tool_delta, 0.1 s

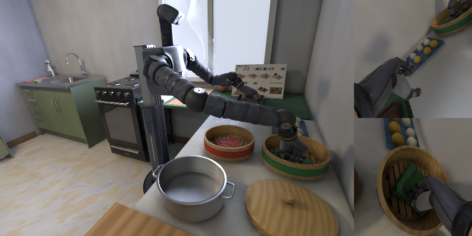R 411 493 618, -16 99 -7, 91 17 38, 2, tips 15 36 124, 21 53 123, 4 54 124, -12 51 122, -28 53 109. L 437 416 1079, 16 98 -13, -75 20 63, 50, tips 15 -14 124, 21 -79 125, 4 -80 125, -13 -80 122, -28 -82 110. Base. Camera 521, -3 39 92, 100 8 0

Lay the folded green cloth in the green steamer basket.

R499501501500500500503t500502499i501504502m500503502l500500500 L500499501500500500501t500500500i500500500m500500500r500500500l500500500
